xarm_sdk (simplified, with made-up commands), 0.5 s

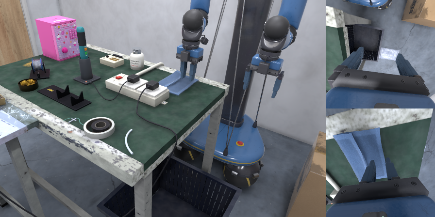R 478 -46 799, 0 -1 -100, -1 100 -1, 30. L 435 235 809, 0 0 -100, 0 100 0, 94. Camera 1307 390 1210, -71 -47 -52, -57 82 4
right.set_servo_cartesian([478.5, -45.9, 798.6, -179.7, -0.1, -179.7])
right.set_gripper_position(274)
left.set_servo_cartesian([434.8, 234.9, 809.3, 180.0, 0.0, 180.0])
left.set_gripper_position(850)

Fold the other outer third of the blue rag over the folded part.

right.set_servo_cartesian([479.1, -45.7, 766.4, -180.1, 0.1, -180.2])
left.set_servo_cartesian([434.8, 235.2, 809.2, 180.0, 0.0, 180.0])
